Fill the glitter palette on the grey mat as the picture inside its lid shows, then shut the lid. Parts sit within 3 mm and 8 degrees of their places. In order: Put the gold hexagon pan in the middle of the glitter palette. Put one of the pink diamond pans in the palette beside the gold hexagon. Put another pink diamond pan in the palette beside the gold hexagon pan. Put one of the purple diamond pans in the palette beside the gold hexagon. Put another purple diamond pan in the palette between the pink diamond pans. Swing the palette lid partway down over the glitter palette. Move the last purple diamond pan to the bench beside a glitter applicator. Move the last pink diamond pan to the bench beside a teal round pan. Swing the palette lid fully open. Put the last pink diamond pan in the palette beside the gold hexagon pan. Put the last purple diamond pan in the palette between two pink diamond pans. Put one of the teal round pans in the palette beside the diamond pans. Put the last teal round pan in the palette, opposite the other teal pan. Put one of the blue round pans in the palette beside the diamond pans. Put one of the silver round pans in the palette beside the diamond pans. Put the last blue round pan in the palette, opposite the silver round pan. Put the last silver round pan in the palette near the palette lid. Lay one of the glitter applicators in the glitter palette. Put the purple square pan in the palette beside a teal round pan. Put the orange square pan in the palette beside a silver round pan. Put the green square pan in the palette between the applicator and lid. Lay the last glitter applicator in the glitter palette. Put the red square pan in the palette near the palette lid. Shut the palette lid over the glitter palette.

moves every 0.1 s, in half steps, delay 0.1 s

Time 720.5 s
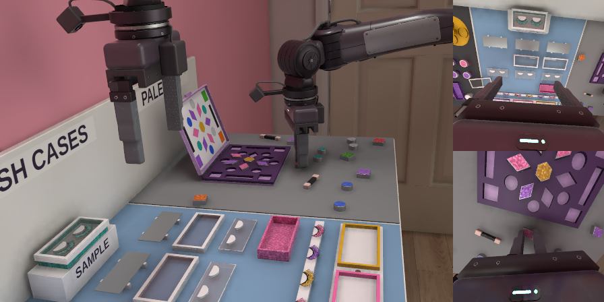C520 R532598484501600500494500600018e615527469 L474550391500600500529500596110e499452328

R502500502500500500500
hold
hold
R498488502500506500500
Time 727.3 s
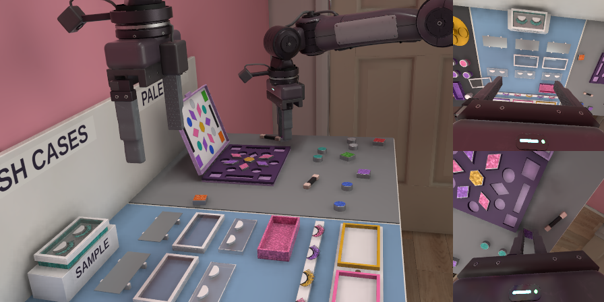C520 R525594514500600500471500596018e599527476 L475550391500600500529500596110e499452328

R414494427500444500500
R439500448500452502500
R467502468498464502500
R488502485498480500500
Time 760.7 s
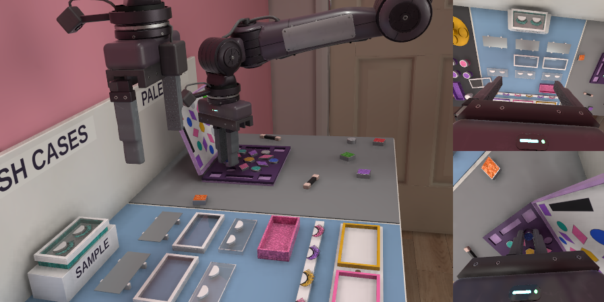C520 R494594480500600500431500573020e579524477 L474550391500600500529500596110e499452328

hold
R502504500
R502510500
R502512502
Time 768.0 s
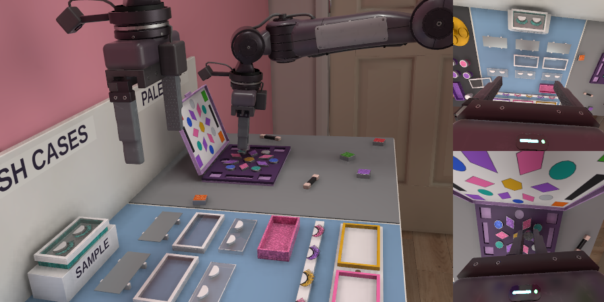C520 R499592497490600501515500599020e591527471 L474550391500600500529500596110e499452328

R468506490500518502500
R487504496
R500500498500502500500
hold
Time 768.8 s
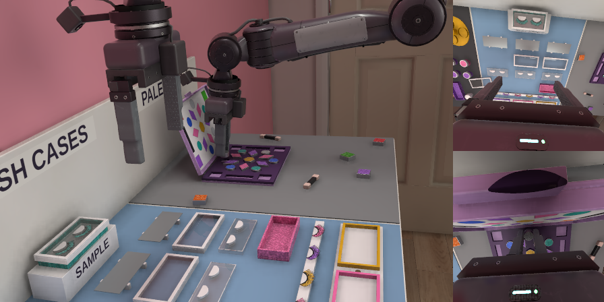C520 R491593495490599503528500596020e584526473 L474550391500600500528500596110e499452328

R504512499
R502510500
R500508500
R502506500
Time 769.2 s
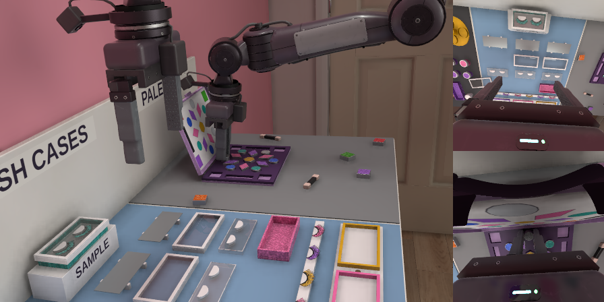C520 R491596495490599503528500596020e583526474 L474550391500600500529500596110e499452328

hold
R504500499
hold
R502500502
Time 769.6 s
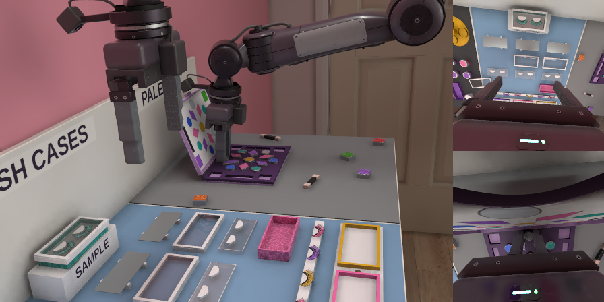C520 R491597494490599503528500596020e583526474 L474550391500600500529500596110e499452328

hold
R502500500500500500510
R502498500500500500506
hold
hold
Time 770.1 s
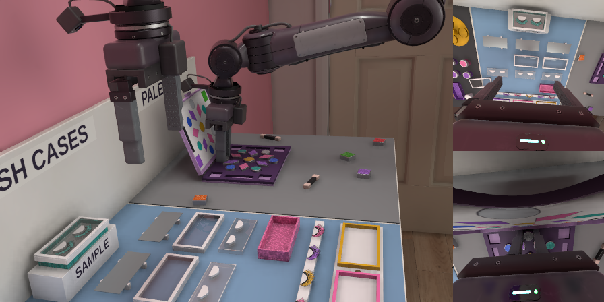C520 R491597495490600503528500596029e583526474 L474550391500600500528500596110e499452328

hold
hold
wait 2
R502488500
R505478505500502500500
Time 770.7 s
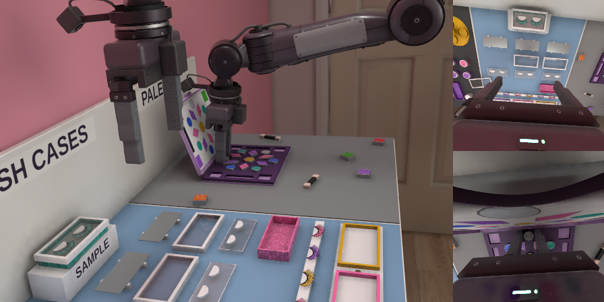C520 R491597495490600503528500596026e583526474 L474550391500600500529500596110e499452328

R522480525500508498500
R541488547497514496492
R560492571497518496500
R572492585497520494500
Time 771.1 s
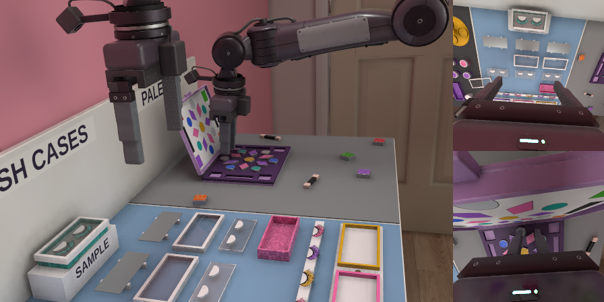C520 R495593500492600503534500594026e586526473 L474550391500600500528500596110e499452328

R575492591497520494500
R574494587497518494500
R567500578497518494500
R555506567499518494500
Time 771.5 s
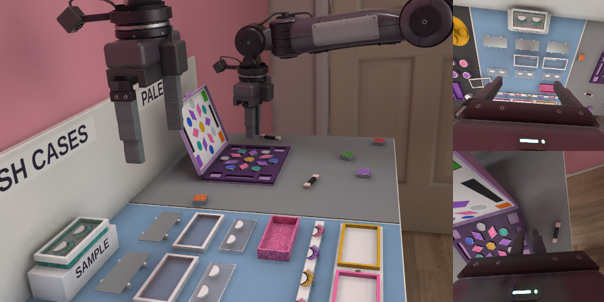C520 R510592519496600501547501588018e590527473 L474550391500600500528500596110e499452328

R539508547499516496500
R524508525499512496500
R509504509500506498500
hold
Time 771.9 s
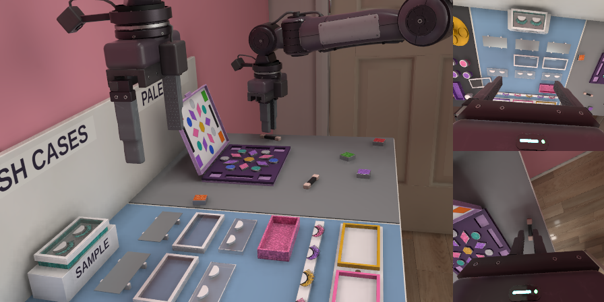C520 R519594530500600500557500582018e591527475 L474550391500600500528500596110e499452328

R502498500
hold
R502500500
R502506500
R502512500
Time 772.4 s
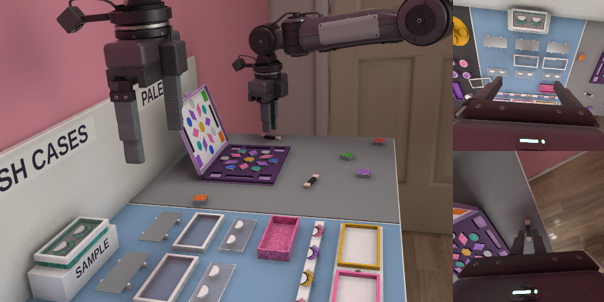C520 R519594530500600500558500582018e591527476 L474550391500600500529500596110e499452328

R502514500
R502512498
R502510498
R500506500
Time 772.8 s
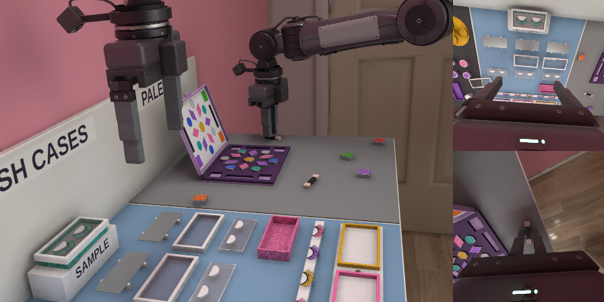C520 R520597530500600500558500582018e591527476 L474550391500600500529500596110e499452328

hold
hold
R502498498500500500488
hold
hold
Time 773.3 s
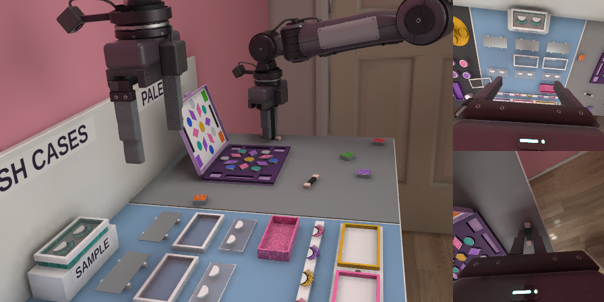C520 R519598530500600500558500582018e591527477 L474550391500600500529500596110e499452328

hold
hold
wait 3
R501488496500494500500
R496476486500488500500
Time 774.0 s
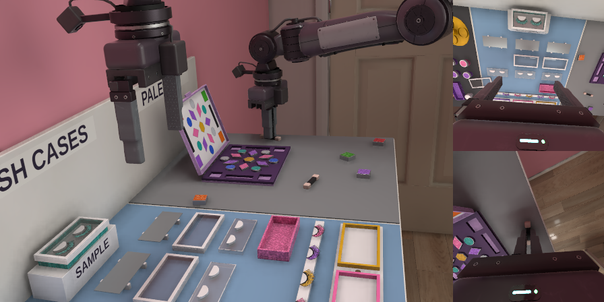C520 R519598530500600500558500582007e591527477 L474550391500600500528500596110e499452328

R485474462500480500500
R475480437500474500500
R470488425500472500500
R470494425500474500500
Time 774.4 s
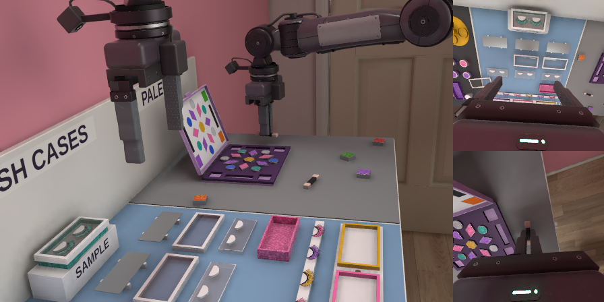C520 R516593522500600500545500589007e591527474 L474550391500600500529500596110e499452328

R477500447500478500500
R488504469500482500500
R496502488
hold
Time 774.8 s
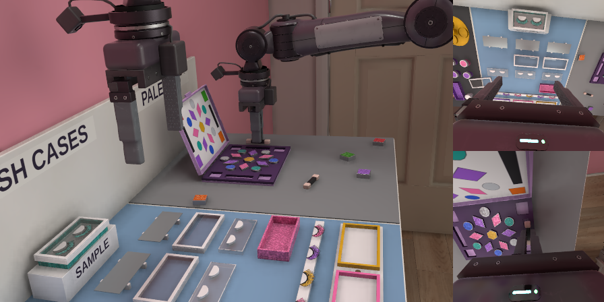C520 R511593510500600501529499596007e592527472 L474550391500600500529500596110e499452328

R502500500498500500500
hold
hold
R502502500
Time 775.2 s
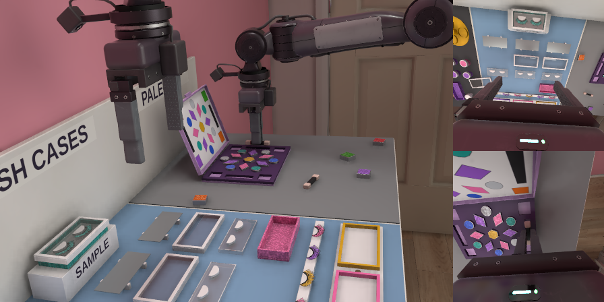C520 R511594510500600500528500596007e591527472 L474550391500600500529500596110e499452328

R502508500
R502510500
R500508500
R500506500
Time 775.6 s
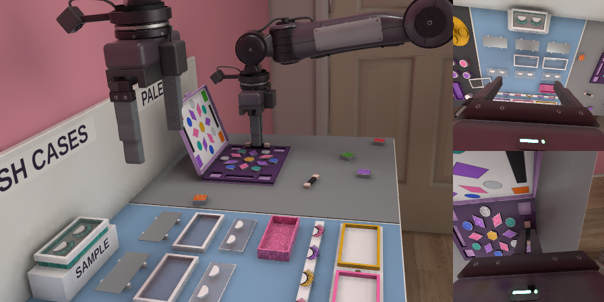C520 R511595510500600500529500596007e591527472 L474550391500600500529500596110e499452328

hold
hold
hold
R504502499
R504504499500498500508
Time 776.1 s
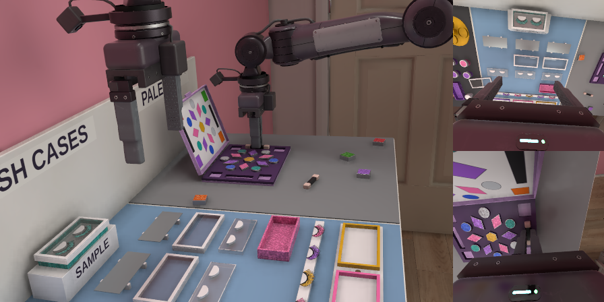C520 R510596510500600500529500596007e591527473 L474550391500600500528500596110e499452328

hold
hold
hold
hold
